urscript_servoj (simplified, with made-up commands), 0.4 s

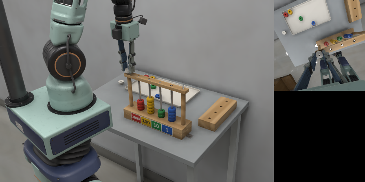R joints 19 15 44 130 -15 41 31, 355 127 226, 0 0 -100, 9 -100 0, 26. Torso joints 414. Base. Camera -379 -819 781, 55 68 -49, 75 -66 -7
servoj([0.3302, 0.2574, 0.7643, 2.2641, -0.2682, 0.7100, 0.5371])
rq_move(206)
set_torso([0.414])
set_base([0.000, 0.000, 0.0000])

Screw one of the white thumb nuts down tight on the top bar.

servoj([0.1571, 0.2283, 0.5712, 2.2638, -0.1863, 0.6934, 1.3091])
rq_move(228)
set_base([0.000, 0.000, -0.0001])
